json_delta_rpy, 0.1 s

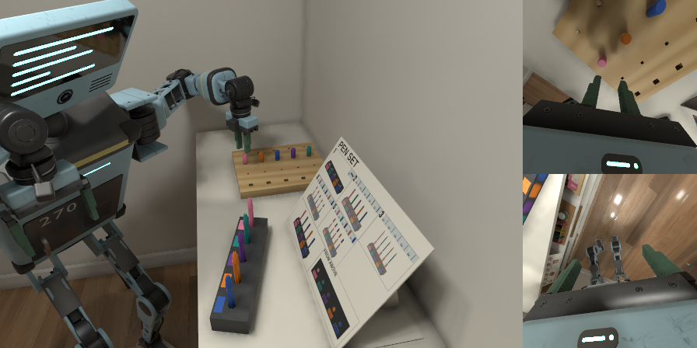R 347 -115 1066, 0 0 -100, 0 -100 0, 110. L 225 526 914, 0 -1 -100, 99 -14 0, 32. Base. Camera 952 -259 1489, -54 65 -54, 79 62 -4

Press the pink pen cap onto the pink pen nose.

{"left": {"position": {"x": -4.5, "y": 4.2, "z": -8.2}, "rotation": {"roll": -0.1, "pitch": -0.3, "yaw": 0.5}}}
